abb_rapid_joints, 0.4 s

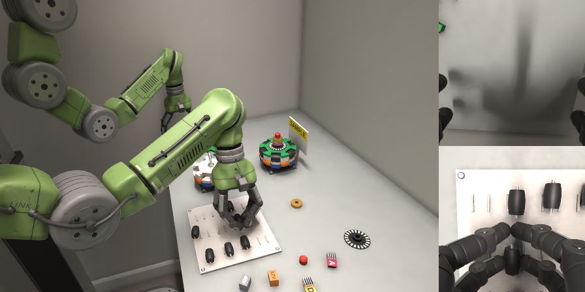R joints -27 -23 58 72 107 147 -38, 403 -93 37, 0 -24 -97, -100 -2 0, 0, tips 18 -8 145, 18 7 145, -18 15 146, -18 -14 146. L joints 37 -26 48 90 121 147 86, 336 390 41, 0 0 -100, -100 -5 0, 122, tips 18 69 147, 18 -69 147, -18 -68 147, -18 69 147. Torso joints 716. Base. Camera 293 -544 513, 15 85 -51, 97 -24 -10
T_ROB_R: MoveAbsJ [-27.3,-23.4,58.0,71.7,107.2,146.8,-37.9], vmax, fine, tool0;
T_ROB_R: g_MoveTo 0.0;
T_ROB_R: Set_thumb [18.3,-8.3,145.2];
T_ROB_R: Set_index [18.4,6.9,144.7];
T_ROB_R: Set_middle [-18.4,14.5,146.2];
T_ROB_R: Set_ring [-18.4,-14.5,146.1];
T_ROB_L: MoveAbsJ [37.2,-26.0,48.3,90.3,120.5,147.4,85.8], vmax, fine, tool0;
T_ROB_L: g_MoveTo 122.5;
T_ROB_L: Set_thumb [18.4,69.3,146.9];
T_ROB_L: Set_index [18.4,-69.2,146.6];
T_ROB_L: Set_middle [-18.4,-68.3,146.7];
T_ROB_L: Set_ring [-18.4,69.1,146.6];
Set_torso [716.0];
Set_base [0.0,0.0,0.0];

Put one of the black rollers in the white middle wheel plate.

T_ROB_R: MoveAbsJ [-34.2,-9.4,64.0,49.1,104.6,151.0,-52.5], vmax, fine, tool0;
T_ROB_R: Set_thumb [18.3,-7.8,145.0];
T_ROB_R: Set_index [18.4,6.3,144.6];
T_ROB_R: Set_middle [-18.4,8.6,144.3];
T_ROB_R: Set_ring [-18.4,-8.3,144.4];
T_ROB_L: MoveAbsJ [37.3,-25.0,45.5,90.9,122.5,144.9,87.7], vmax, fine, tool0;
T_ROB_L: g_MoveTo 121.8;
T_ROB_L: Set_thumb [18.4,68.4,147.3];
T_ROB_L: Set_index [18.4,-68.4,146.5];
T_ROB_L: Set_middle [-18.4,-68.6,146.6];
T_ROB_L: Set_ring [-18.4,69.2,146.6];
Set_torso [725.9];
Set_base [-0.1,0.0,0.0];
